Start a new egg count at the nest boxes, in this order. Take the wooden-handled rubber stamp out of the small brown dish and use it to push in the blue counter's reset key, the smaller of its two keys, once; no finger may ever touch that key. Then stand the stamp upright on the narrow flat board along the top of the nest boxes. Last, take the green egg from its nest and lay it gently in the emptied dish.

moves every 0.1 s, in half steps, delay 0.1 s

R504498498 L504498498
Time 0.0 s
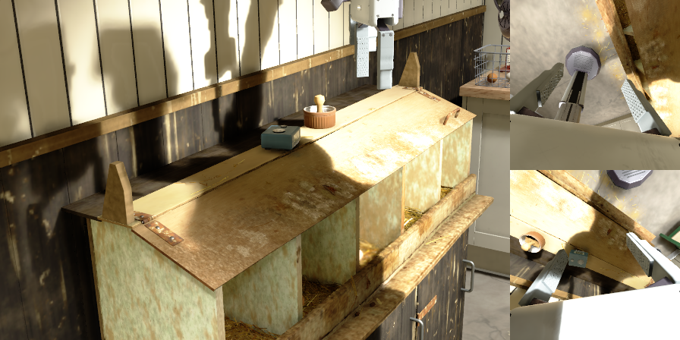C518 R559559643500600500517500401104e620476650 L548558539500600500483500599104e603465500

R504502506504492500500
R503508518508482498495
R500518534514470497500
R499526550518458495496
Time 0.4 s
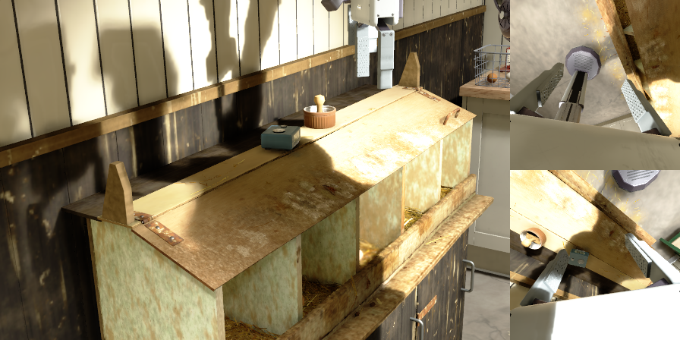C518 R559561647501600505528505404099e619475649 L548558539500600500483500599104e603465500

R498532562522450495500
R498534568522448495496 L502500498
R498538572524448495500
R496538574524448495496
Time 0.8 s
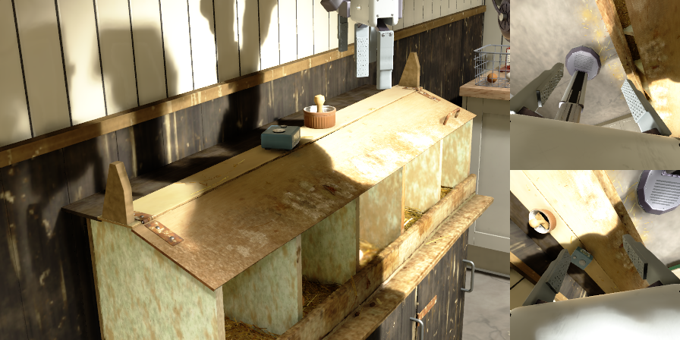C518 R557568661500598521561517423092e615476650 L548558539500600500483500599104e603465500

R494538574522450495500
R493540578522450495495
R493540578524450495500
R494540576524448495496
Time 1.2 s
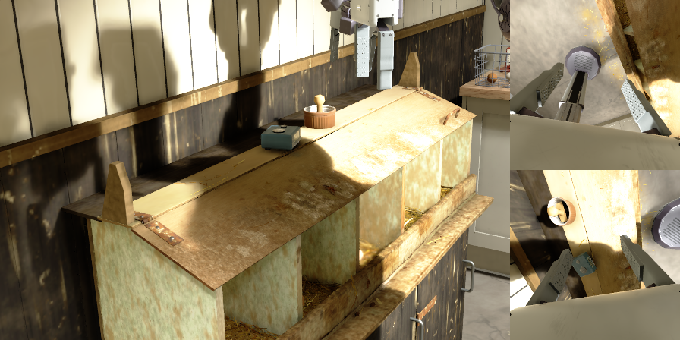C518 R556577677494593535585523453083e614481654 L548558539500600500483500599104e603465500

R492536572524448495500
R490534568524448495496e507528524
R490530562522450497500e511528523
R491528558522450497496
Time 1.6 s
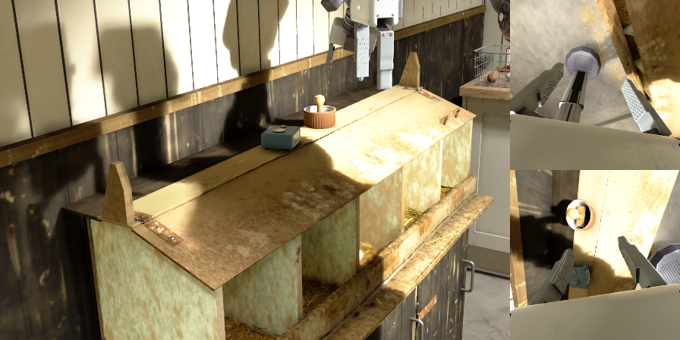C518 R553585691482587545597524491076e616487659 L548558539500600500483500599104e603465500

R491524552522448495500
R491522546524448495497
R492518538524448495500
R492516532522448495500
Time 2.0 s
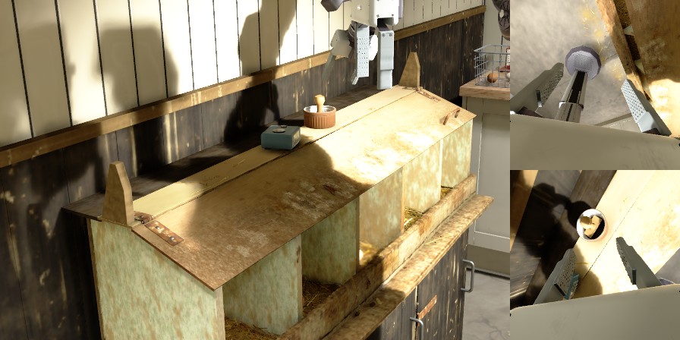C518 R551590702468581550593519530069e622492663 L548558539500600500483500599104e603465500

R492512528522448495500
R495512524522448497496
R495510520522452497500
R495506514520456495500
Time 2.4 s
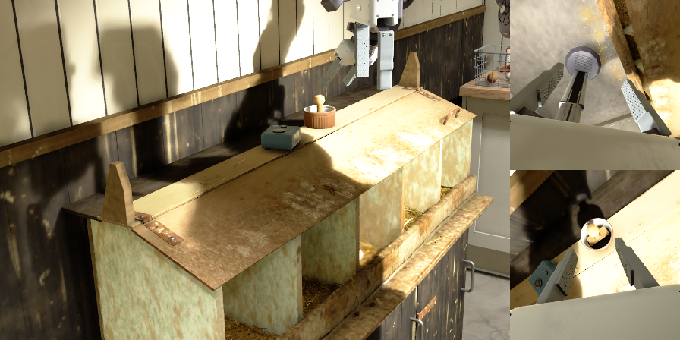C518 R549593707453574547577508564065e628495666 L548558539500600500483500599104e603465500

R496504508516464497500
R498502504512472497500
R500500500506484498500
hold
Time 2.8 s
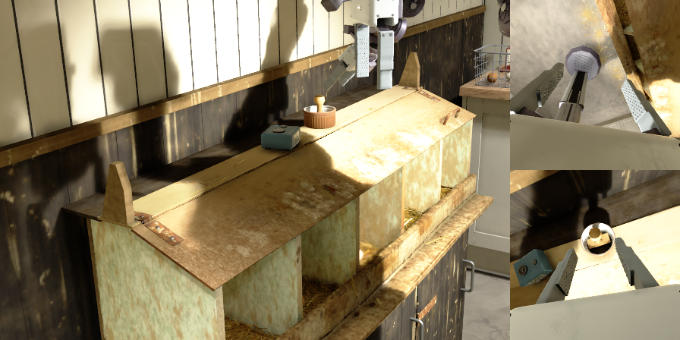C518 R548594709445572543562500578065e630496667 L548558539500600500483500599104e603465500

R504496498
hold
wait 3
R504496496
hold
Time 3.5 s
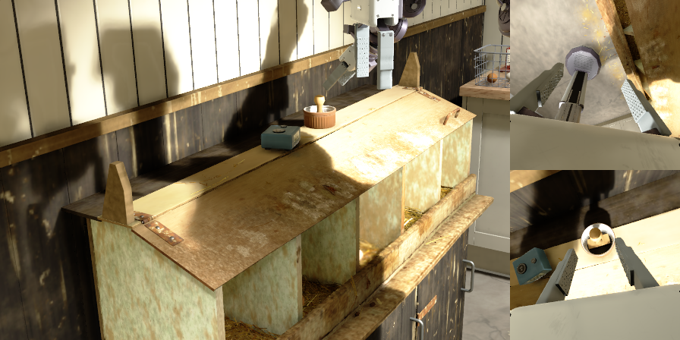C518 R548594709445572543562500579065e630496667 L548558539500600500483500599104e603465500

R504496496
hold
hold
R491514510502498500492
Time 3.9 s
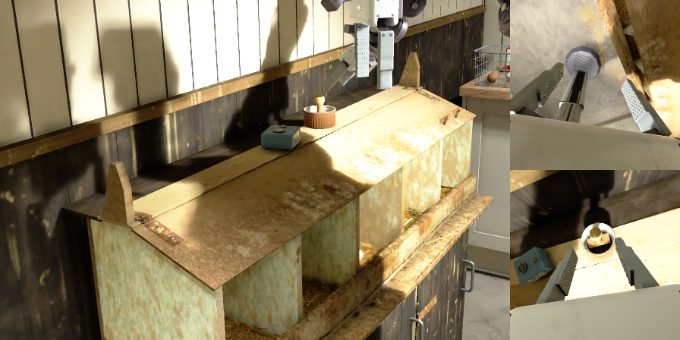C518 R548594708445572543562500579065e631496666 L548558539500600500483500599104e603465500

R477532521502498500483
R468546528500500500500
R466546532500500500489
R472540526
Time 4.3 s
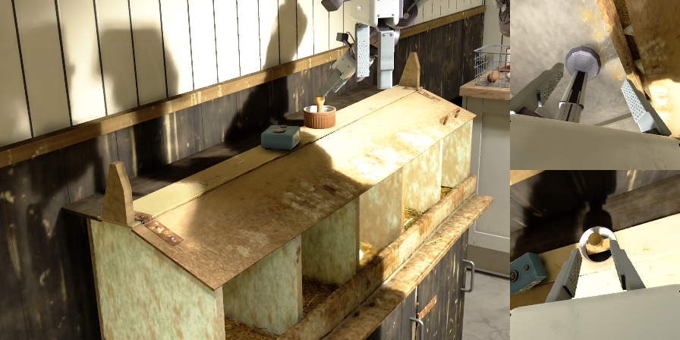C518 R542603714445572543561500579044e625505670 L548558539500600500483500599104e603465500

R481526517 L504498496
R494510506
R500500500
hold
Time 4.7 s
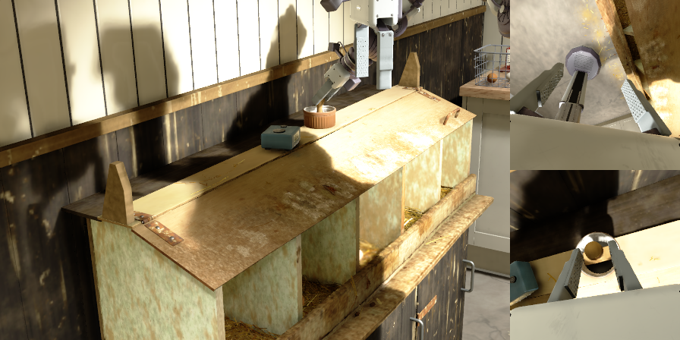C518 R539606717445571543561500579044e623510672 L548558539500600500483500599104e603465500

R502496498500500502460
R502498498500500500460
R502498498500500500460
R504498498500500500465
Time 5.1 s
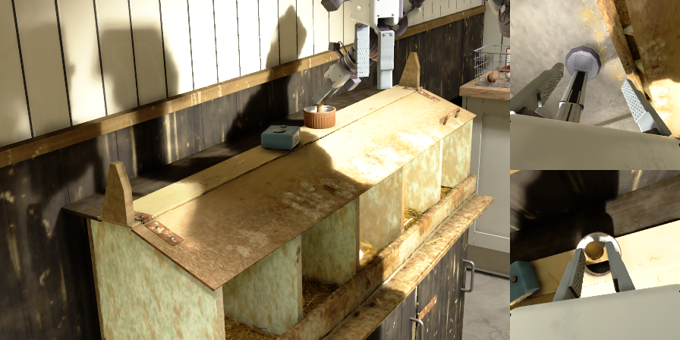C518 R539606717445571543561500579028e623510672 L548558539500600500483500599104e603465500

hold
hold
hold
hold
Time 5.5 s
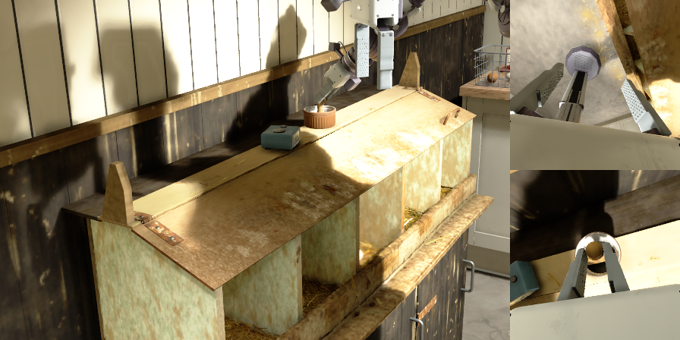C518 R539606717445571543561500579027e623510672 L548558539500600500483500599104e603465500

R502474498500498500500
R500448496500496500500
R500426494500492500500
R499422490500490500500
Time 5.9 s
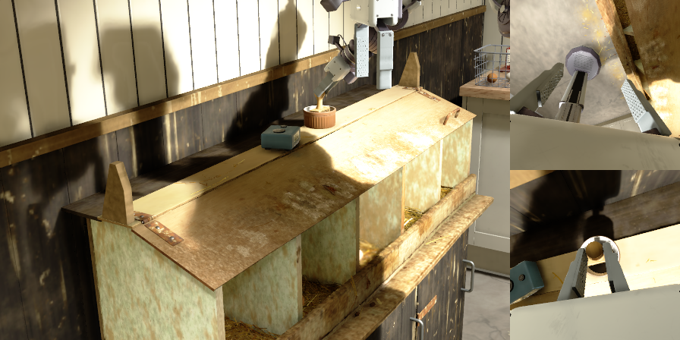C518 R539598716444572541559500581027e625505670 L548558539500600500483500599104e603465500

R482436469500490502500
R463458442500488502500
R449482421500488500500
R439494410500488500500e462504498
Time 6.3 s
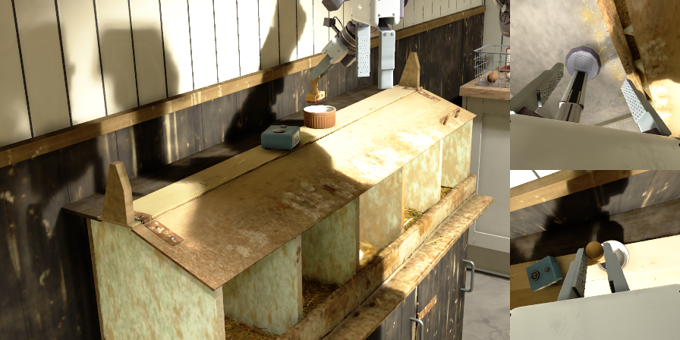C518 R532589706440571536552500585027e625499668 L548558539500600500483500599104e603465500

R438504404500488500500
R438504402500486500500
R445510409500488500500
R453516421500488502500
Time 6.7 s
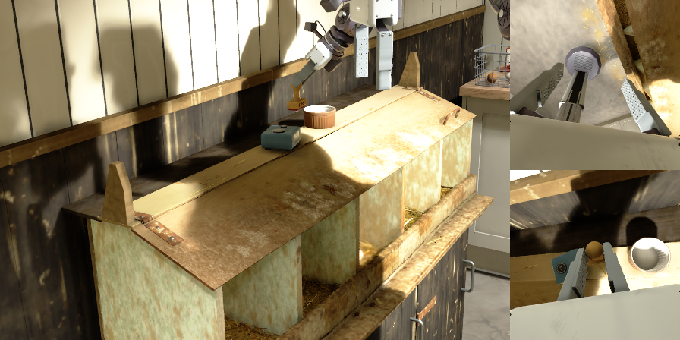C518 R519590687437572531544500590027e616503668 L548558539500600500483500599104e603465500

R467522444500492502500
R482522467498494500500
R495514486
hold
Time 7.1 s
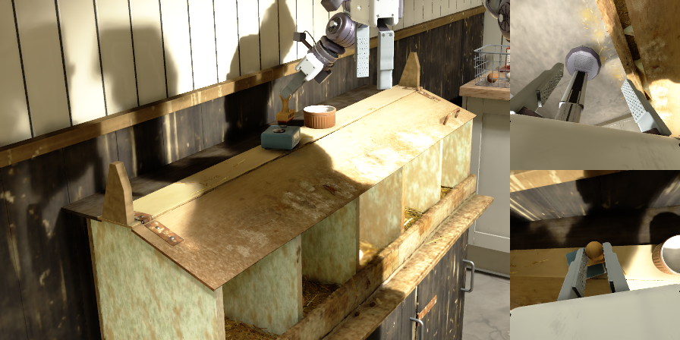C518 R513595680436572528541501591027e612508669 L548558539500600500483500599104e603464500

hold
hold
hold
hold
